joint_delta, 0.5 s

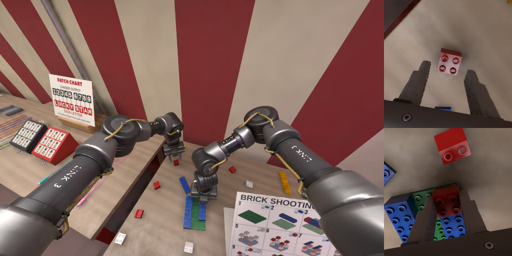R joints 85 7 -121 113 -62 -17 23, 376 -84 28, 0 0 -100, -17 -99 0, 30. L joints 85 -8 -120 46 -65 16 -21, 613 43 52, 0 0 -100, 17 -99 0, 46. Torso joints 767. Base. Head -6 40. Camera 134 -9 693, 76 -8 -64, -10 -99 0

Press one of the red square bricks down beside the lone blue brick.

R496500500499500497500470 L461476473438525510481500 B500500500
